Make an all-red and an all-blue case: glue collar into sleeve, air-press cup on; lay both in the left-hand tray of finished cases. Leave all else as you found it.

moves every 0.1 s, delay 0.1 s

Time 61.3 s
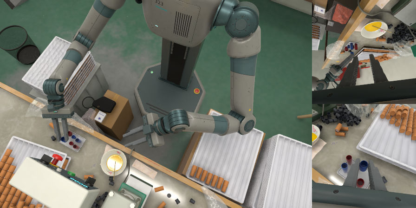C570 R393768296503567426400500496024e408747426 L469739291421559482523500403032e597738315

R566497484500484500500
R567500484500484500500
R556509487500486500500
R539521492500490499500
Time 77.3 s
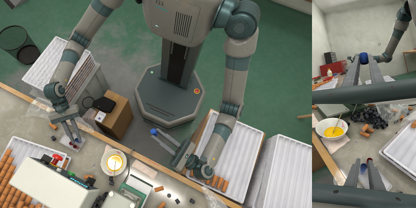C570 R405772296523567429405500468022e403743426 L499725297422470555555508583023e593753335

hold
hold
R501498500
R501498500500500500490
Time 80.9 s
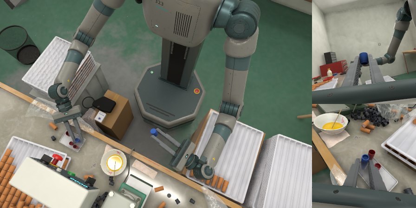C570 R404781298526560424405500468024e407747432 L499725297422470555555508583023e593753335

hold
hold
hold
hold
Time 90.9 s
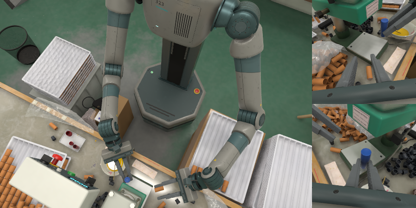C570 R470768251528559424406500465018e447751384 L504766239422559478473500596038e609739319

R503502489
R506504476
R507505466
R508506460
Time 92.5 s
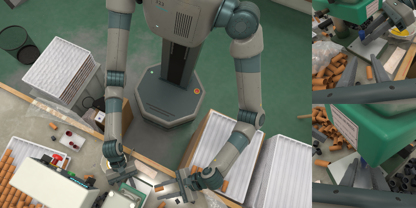C570 R475775230528559424406500465034e452740367 L503766239422559478473500596038e609739319

R499498502
R498498507
R495497513
R492496523
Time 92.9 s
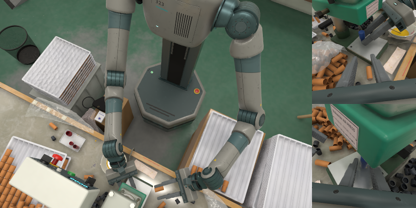C570 R475775231528559424406500465034e452741367 L503766239422559478473500596038e609739319

R488494532
R485487537500500500500e488518529
R484478539500500500480
R484463536
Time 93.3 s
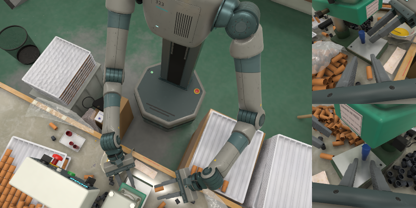C570 R472773240528559424406500465034e449746375 L503766239422559478473500596038e609739319

R483450532
R483439528499500499500
R484432525497501499500e482496503
R485424521494502498500e486496500
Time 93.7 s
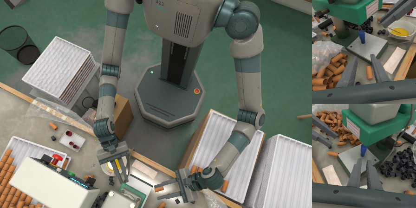C570 R466759251528559424406500465014e443749382 L503766239422559478473500596038e609739319

R487418518490504497500e491495497
R488414516488505497500e493494495
R489412515487506497500e494493492
R489412515486506496500e496491488
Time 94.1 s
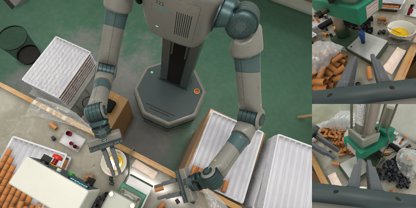C570 R461733257526551418405499469014e439748382 L503766239422559478473500596038e609739319

R489412514486506496500e496489485
R489412514486505496500e497486481
R489412515486505496500
R489413514486505497500
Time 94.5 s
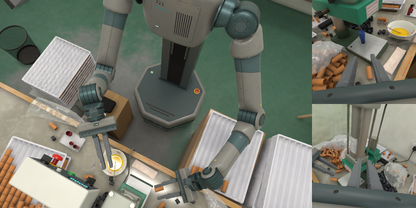C570 R458704261522536409403499476014e437744378 L503766239422559478473500596038e609738319

R489416513487506497500
R489425507489505497500
R490437502492503498500
R492454497e496476476
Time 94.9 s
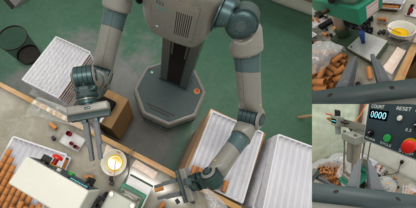C570 R454676265517522404402500482014e436737369 L503766239422559478473500596038e609738319

R494470496
R497484497
hold
hold
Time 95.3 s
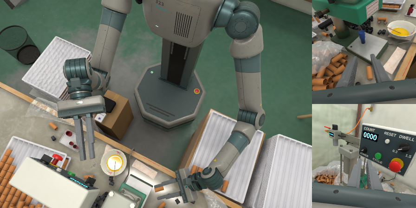C570 R452664263517518403401500483014e435729362 L503766239422559478473500596038e609739319

hold
hold
hold
hold
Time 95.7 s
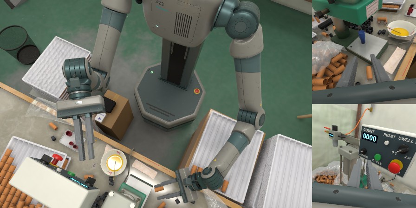C570 R452663263517518403401500483014e435729362 L503766239422559478473500596038e609738319

hold
hold
R495499495
R491498488
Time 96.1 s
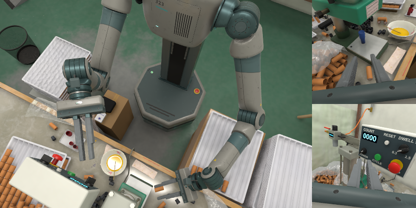C570 R452664263517518403401500483014e435729362 L503766239422559478473500596038e609738319

R486497481
R485497478
R486497481
R490498485
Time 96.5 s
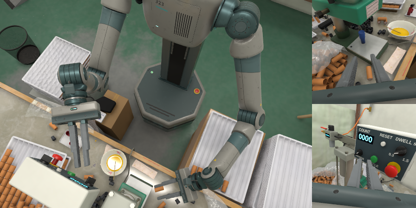C570 R449663258517518403401500483014e433727360 L503766239422559478473500596038e609738319

hold
R497498498
R503498508
R508498519
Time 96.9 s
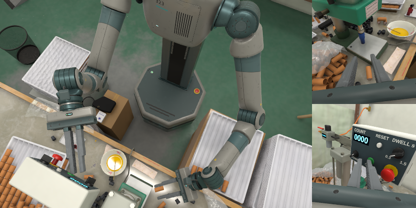C570 R447663255517518403402500483013e432726360 L504766239422559478473500596038e609738319

R512498527
R513498528
R509498521e506507503
Re505504501
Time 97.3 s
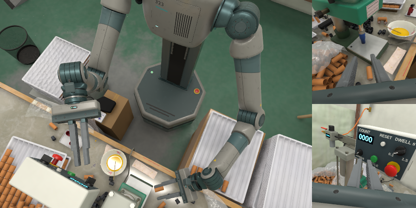C570 R450663261517518403401500483014e433728361 L503766238422559478473500596038e609738319

hold
hold
hold
hold
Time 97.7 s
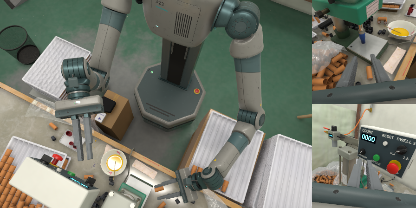C570 R451663263517518403401500483014e434729361 L503766238422559478473500596038e609738319

hold
hold
hold
R500498502
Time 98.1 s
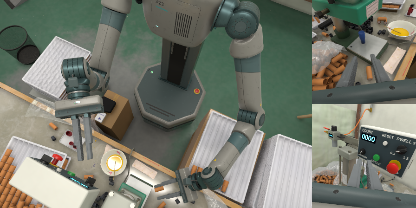C570 R451663263517518403401500483014e434729361 L503766239422559478473500596038e609738319

hold
hold
hold
L493500500
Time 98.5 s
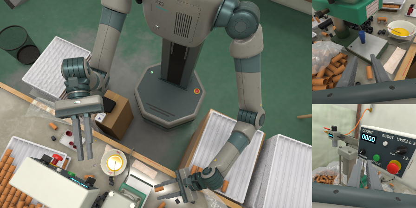C570 R451663263517518403401500483014e434729361 L503766239422559478473500596038e609738319

L484502497
L469504493
L457506490
L449507488
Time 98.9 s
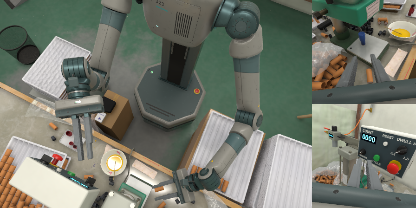C570 R451663263517518403401500483014e434729361 L499767237422559478473500596038e605739318

L449507488
L456505490
R500499502 L465503492
L476502494
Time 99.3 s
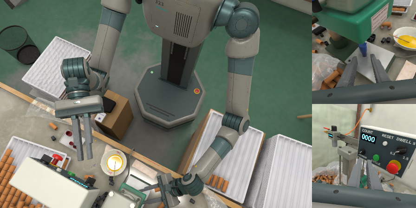C570 R451663263517518403401500483014e434729361 L483770233422559479474500596038e589738313

L484500497
hold
L497499500
hold
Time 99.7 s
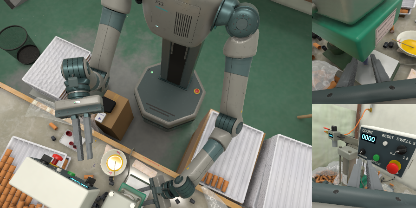C570 R451663263517518403401500483014e434729361 L476771231422559478473500596038e583737312

hold
hold
hold
hold
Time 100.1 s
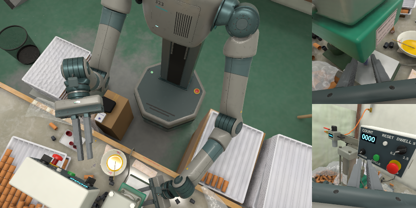C570 R451663263517518403401500483014e434729361 L476771231422559478473500596038e583737311

L500498501
hold
hold
L500498501500500500481
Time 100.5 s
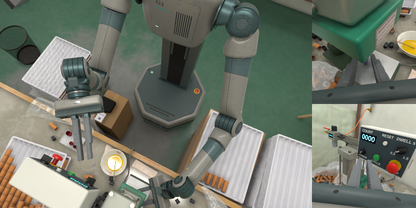C570 R451663263517518403401500483014e434729361 L476771231422559478473500596038e583737311

hold
hold
hold
R500503503 L501497502
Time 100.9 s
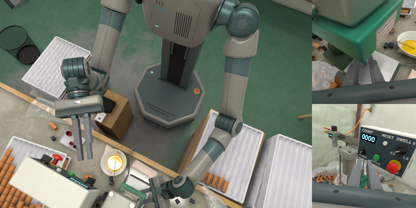C570 R451663263517518403401500483014e434729361 L476771231422559478473500596024e583737311

R501511504 L503496502500500500493
R501525509 L510493504
R499540514501500500500 L519490506
R492549522502500500510 L532488510499501500500
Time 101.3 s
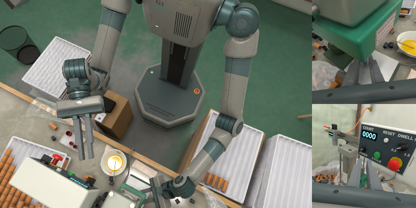C570 R451666264517518403401500483014e434731364 L477770231422559478473500596024e584737311

R481552530505500501500 L543487513498502500504
R469550536507501501500 L552486516491506501500
R459547540509501501500 L558485518480512502500
R457543540509500501500e472515547 L559484519469518502500
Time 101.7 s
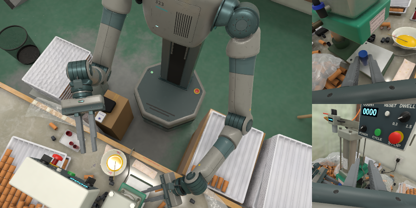C570 R445685274516523404401500484024e429744383 L492765235421557478476505597024e602738317

R459537538508500501500 L557484519462522502500e566495526
R463534535508500501500 L553484518459524503500
R465532533508500501500 L550485518458524503500
R466532532508500501500 L549486518458524503500
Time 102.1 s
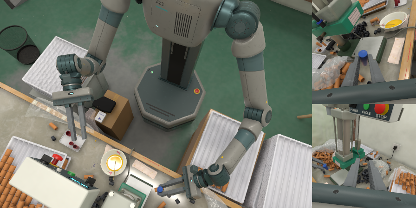C570 R433697285515531406401500484024e423747394 L509761241415548476496540591024e619737324

R466531532507500501500 L548485518458524503500e523508530
R465532533507501501500 L550485519457525503500e503520533
R464533534508501502500 L552485521456526503500e487528532
R461536536509501502500 L556489523455526501500e493519525
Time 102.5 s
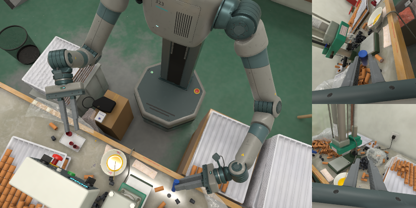C570 R421708295515539409401500484024e415748408 L526756247408534481517578560024e629739334

R458539539509500502500 L562495525455525496500e510504518
R455541542509500501500 L566506525458522486500e531488516
R454542544510500501500 L569519525463516475500e547478521
R454542545510501501500 L571529523468509467500e555472528
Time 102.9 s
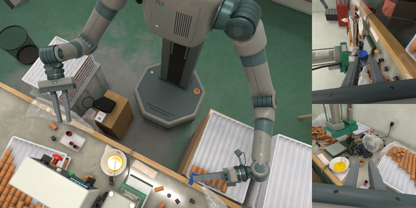C570 R407721307514549414401500484024e409748425 L546754254405531491530595508024e631742342

R453543544510501502500 L572535521471503462500e557470536
R454543544510501502500 L573536520473501461500e553470541
R454542543510500502500 L573535519473500460500e546472545
R460536538509500501500 L574534518473500460500e538476548
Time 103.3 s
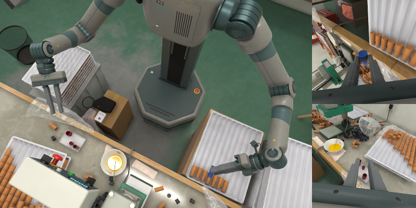C570 R392735322512558420401500485024e405745441 L570765262424562480565571474024e650733354

R470528529507500501500 L574532517473499460500e529483553
R481517518 L569529514475499463500e518491551
R490509509 L557526510479499469500
L540522504485499477500
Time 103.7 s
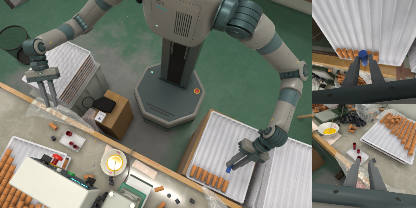C570 R380746332512565425401500485024e403743451 L594777268458580458588525459024e661726372

L522517500491499486500
L509511497
R500499501
hold
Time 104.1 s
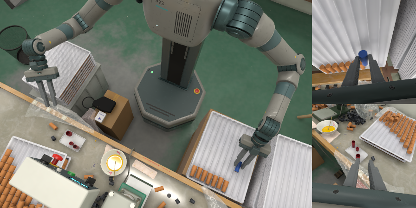C570 R379747333512565425401500485024e403742451 L604783268475581447591500458024e660728380

hold
hold
hold
hold
